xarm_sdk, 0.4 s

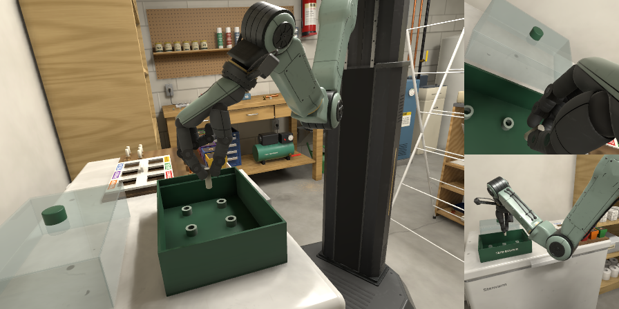R 648 23 130, 0 0 -100, 71 -70 0, 2, tips 20 44 148, 31 65 149, 8 66 150, -14 50 71. Base. Camera 915 393 297, -63 -71 -30, -73 68 -8
arm.set_servo_cartesian([648.0, 23.1, 130.4, 179.9, 0.0, 45.6])
arm.set_gripper_position(15)
arm.move_thumb(19.6, 44.4, 148.4)
arm.move_index(30.7, 65.3, 149.5)
arm.move_middle(8.4, 65.8, 149.5)
arm.move_ring(-13.8, 50.3, 71.3)
base.move(0.0, 0.0, 0.0)

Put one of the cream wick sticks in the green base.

arm.set_servo_cartesian([656.1, 107.0, 98.9, 180.0, 0.0, 45.1])
arm.set_gripper_position(0)
arm.move_thumb(18.7, 48.4, 147.4)
arm.move_index(30.4, 63.8, 148.9)
arm.move_middle(8.0, 63.5, 148.7)
arm.move_ring(-13.8, 50.3, 71.2)
